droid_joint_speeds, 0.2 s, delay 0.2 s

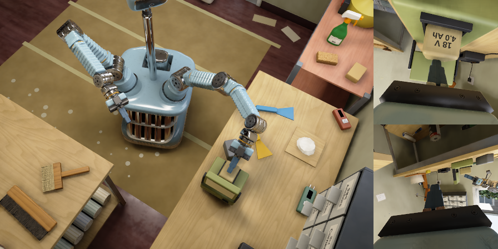R joints 79 12 118 121 -60 9 36, 481 11 115, 70 65 -30, -68 73 0, 0. L joints 53 31 52 43 -4 65 -48, 639 500 128, 80 -32 -51, 37 93 0, 0. Torso joints 245. Camera 1085 338 1395, -44 -4 -90, -16 99 4

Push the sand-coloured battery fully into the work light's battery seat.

[-0.03, 0.00, -0.03, -0.01, 0.02, 0.00, -0.02, 1.00, 0.07, -0.02, 0.02, 0.13, 0.04, -0.09, -0.03, 1.00, -0.002]
